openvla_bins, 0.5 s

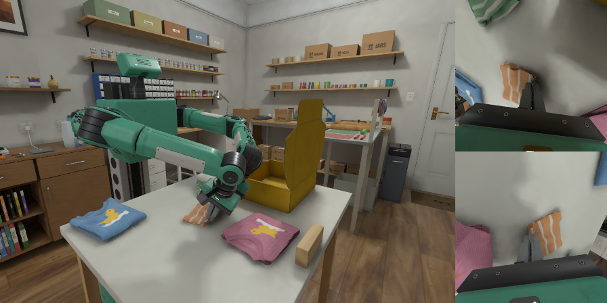R -53 207 687, -31 78 54, -83 -51 25, 3. L -27 192 756, -47 85 22, 82 52 -25, 3. Base. Camera 401, 0 -97 -25

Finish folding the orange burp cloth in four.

130 129 127 130 128 129 5 130 129 127 128 128 129 1 128 128 128
